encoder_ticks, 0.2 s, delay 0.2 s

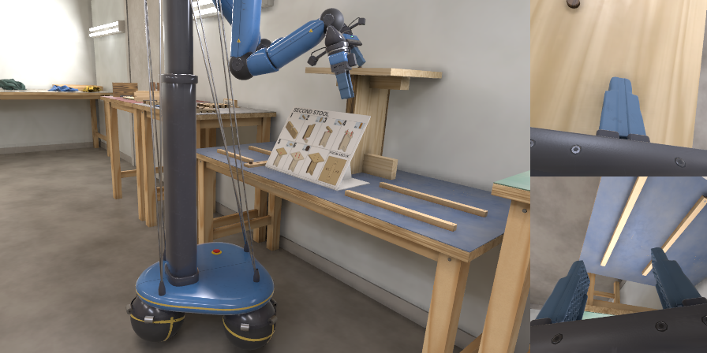R joints 48 -11 133 -1 -104 -2, 293 -461 1046, 19 -24 -95, 72 69 -3, 67. L joints -29 32 89 27 -88 143, 573 -173 1162, 20 -64 -75, -95 -30 -1, 0. Torso joints 822. Base. Camera -463 -1422 1089, 43 86 -26, 90 -44 4
2596,1923,3556,2036,870,2021,67,1721,2408,3063,2360,1045,3678,0,822,0,0,2048

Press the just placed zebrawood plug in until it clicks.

2592,1927,3552,2034,868,2023,67,1721,2401,3038,2358,1063,3667,0,822,0,0,2048
